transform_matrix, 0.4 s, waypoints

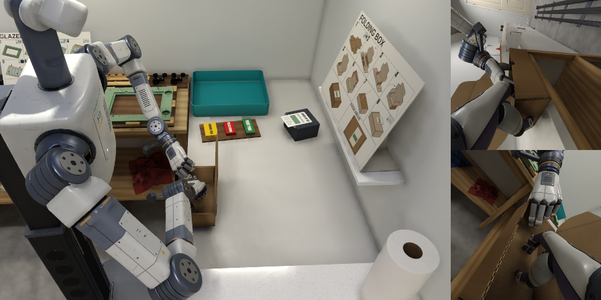R 353 47 819, 26 -2 -97, 19 98 3, 45, tips 17 20 124, 24 79 125, 6 79 125, -10 40 66, -21 39 59. L 354 180 834, 70 -12 -70, 8 99 -9, 25, tips 14 -29 123, 23 -70 124, 6 -67 124, -10 -40 63, -21 -40 57. Base. Camera 328 -779 1854, 11 72 -68, 99 -15 1
right matrix: -0.947 0.191 0.260 0.353 0.193 0.981 -0.020 0.047 -0.258 0.031 -0.966 0.819; gripper: 0.045; thumb: 0.017 0.020 0.124; index: 0.024 0.079 0.125; middle: 0.006 0.079 0.125; ring: -0.010 0.040 0.066; little: -0.021 0.039 0.059
left matrix: -0.710 0.084 0.699 0.354 -0.005 0.992 -0.125 0.180 -0.704 -0.092 -0.704 0.834; gripper: 0.025; thumb: 0.014 -0.029 0.123; index: 0.023 -0.070 0.124; middle: 0.006 -0.067 0.124; ring: -0.010 -0.040 0.063; little: -0.021 -0.040 0.057
base: 0.000 0.000 0.000

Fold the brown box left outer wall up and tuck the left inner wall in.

right matrix: -0.947 0.193 0.257 0.355 0.192 0.981 -0.030 0.041 -0.258 0.021 -0.966 0.807; gripper: 0.051; thumb: 0.017 0.011 0.125; index: 0.025 0.077 0.125; little: -0.021 0.040 0.059
left matrix: -0.710 0.082 0.700 0.355 -0.002 0.993 -0.119 0.180 -0.705 -0.086 -0.704 0.831; gripper: 0.005; thumb: 0.017 -0.039 0.122; index: 0.023 -0.065 0.124; middle: 0.006 -0.063 0.124; ring: -0.010 -0.041 0.058; little: -0.021 -0.041 0.054
